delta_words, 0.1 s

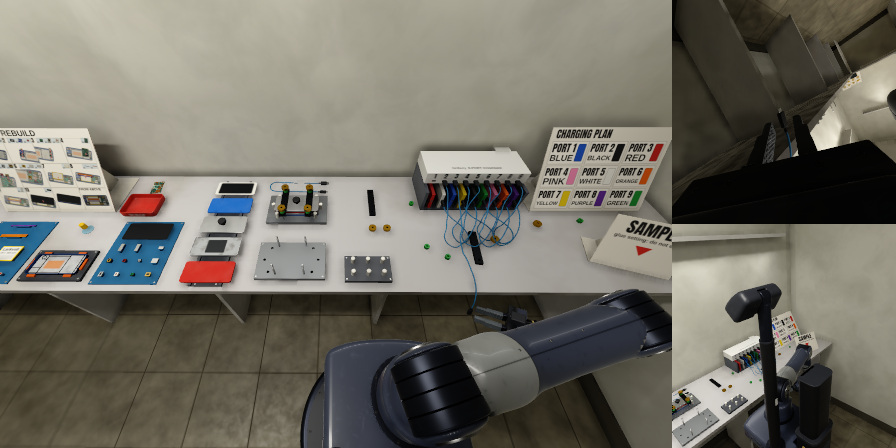R 452 826 279, -85 28 45, -51 -20 -83, 28. Base. Head 0 52. Camera 1542, 0 79 61, 100 0 0

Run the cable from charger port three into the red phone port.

R right 0 tipaway 0 E499499
